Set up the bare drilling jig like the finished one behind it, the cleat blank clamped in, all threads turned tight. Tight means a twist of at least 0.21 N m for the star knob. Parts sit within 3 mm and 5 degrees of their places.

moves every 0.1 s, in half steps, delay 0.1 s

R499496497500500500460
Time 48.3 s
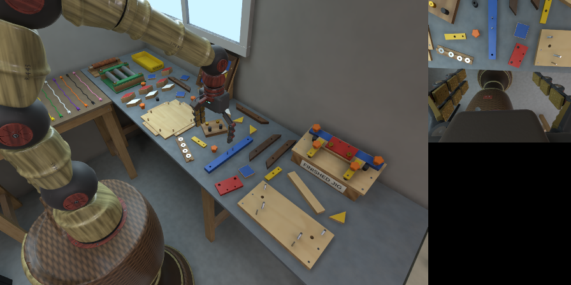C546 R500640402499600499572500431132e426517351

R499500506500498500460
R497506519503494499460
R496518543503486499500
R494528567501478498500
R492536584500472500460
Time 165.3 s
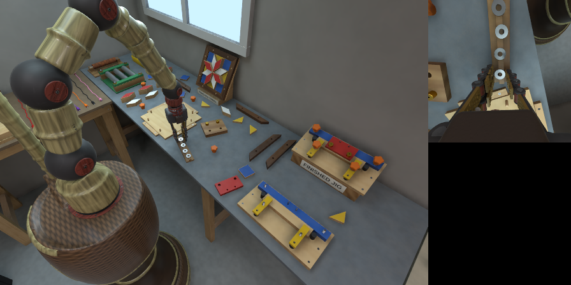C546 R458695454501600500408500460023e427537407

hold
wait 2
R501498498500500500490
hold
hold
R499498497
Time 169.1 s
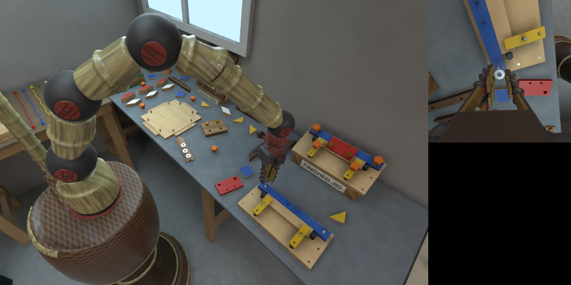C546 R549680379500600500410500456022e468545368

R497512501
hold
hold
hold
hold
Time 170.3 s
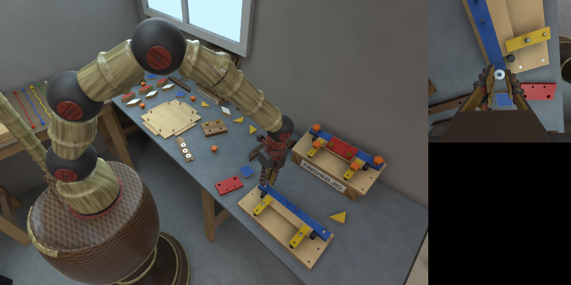C546 R550684379500600500410500456022e470547368

R496508498
R496510498
R497508501
R497506501
R497504501
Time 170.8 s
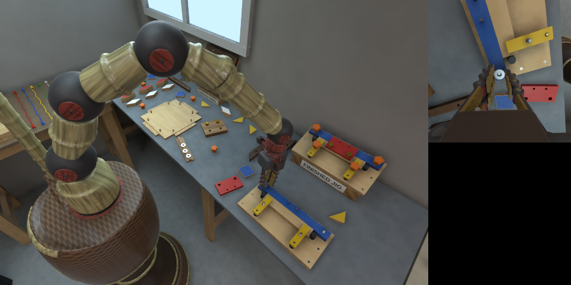C546 R550686379500600500410500456022e471548368

hold
hold
hold
R498502499
R498506499
R497506501
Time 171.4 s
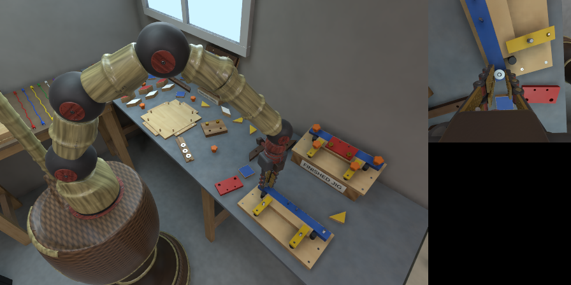C546 R550688379500600500410500456022e471549369

R497502501500500500510
R496500500500500500508
hold
hold
hold
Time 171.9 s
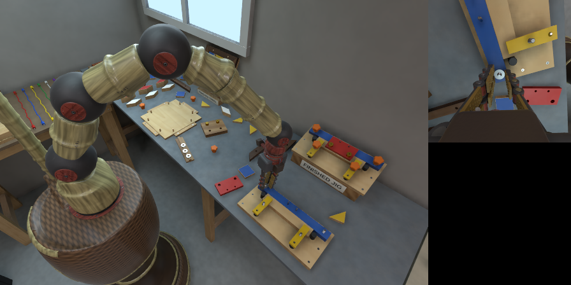C546 R550689379500600500410500456022e472549369

hold
hold
hold
R498482499
R497466501500500500504
R495448502
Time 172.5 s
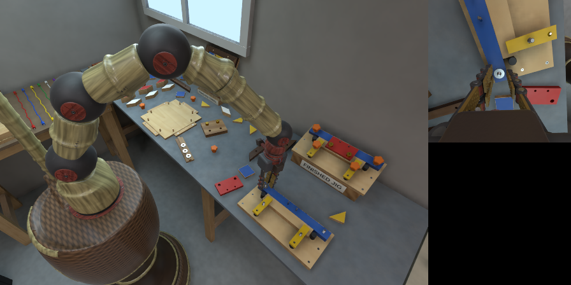C546 R550688379500600500410500456030e472549369

R485444508
R466454523
R442470542
R423486557
R413492563
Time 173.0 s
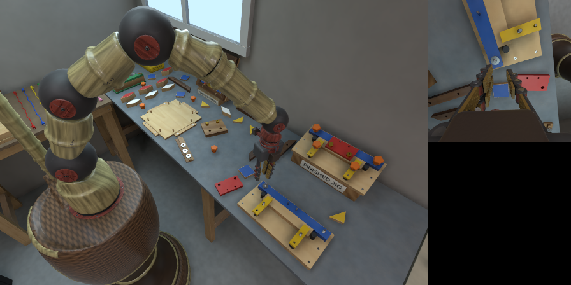C546 R545678382500600500410500456030e463541370

R407496564
R408496567502502501500
R408498567
R407498566
R407496566502502501500
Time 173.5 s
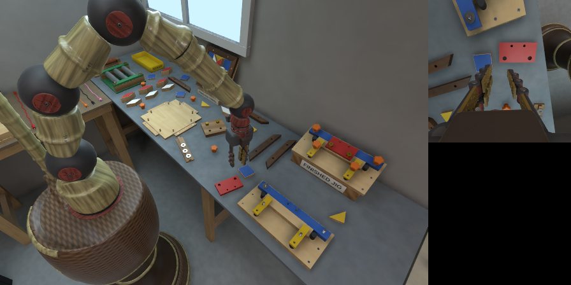C546 R520677401500600500410500457034e449534377

R407496566
R407498566502502501500
R408496567501502503500
R408496567501502503500
R409498565502502501500
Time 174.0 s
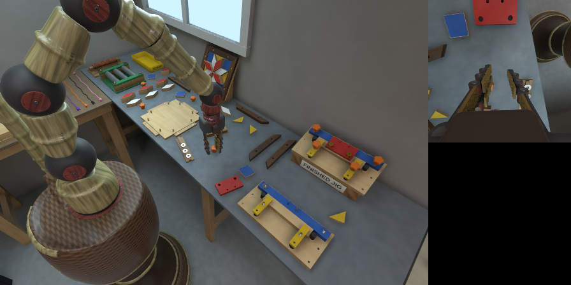C546 R496677419501600500409500458034e435529383

R409498565502502501500
R409498565
R412506564
R419516559503502504500
R438530544
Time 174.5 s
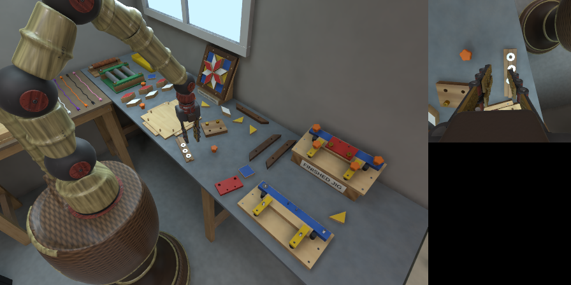C546 R472677436501600499409501459034e425527389

R458540528e511516544
R479538514
R493526505
R499512497
hold
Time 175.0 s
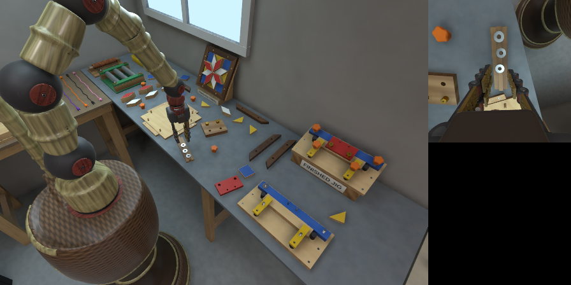C546 R462687444500600499408500460034e425531397

hold
hold
hold
hold
R502498496
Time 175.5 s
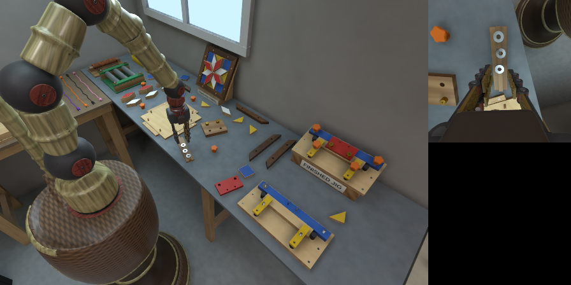C546 R462687444500600500408500460034e426531397

hold
R502498496
hold
hold
hold
R499508497
